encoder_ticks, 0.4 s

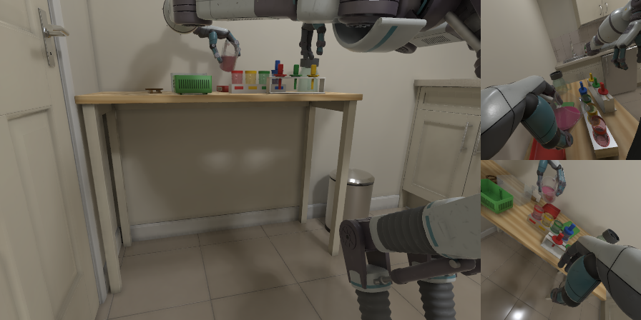R joints 126 12 -66 126 71 -115 94, 514 142 994, -12 -2 -99, 98 16 -12, 52, tips 22 22 153, 30 95 155, 6 94 155. L joints -47 127 91 53 147 -92 -64, 831 413 1003, -18 -38 -91, -29 90 -32, 70, tips 22 -13 154, 30 -104 155, 6 -102 154. Torso joints 263. Camera -477 578 887, 95 -16 -28, -17 -99 0
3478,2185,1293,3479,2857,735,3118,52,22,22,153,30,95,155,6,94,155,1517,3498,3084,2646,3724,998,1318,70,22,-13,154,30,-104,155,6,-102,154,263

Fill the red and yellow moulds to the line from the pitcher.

3477,2187,1293,3481,2857,736,3119,52,22,21,153,30,95,155,6,94,155,1488,3496,3082,2675,3713,1012,1274,55,24,-51,147,29,-80,152,6,-88,152,264
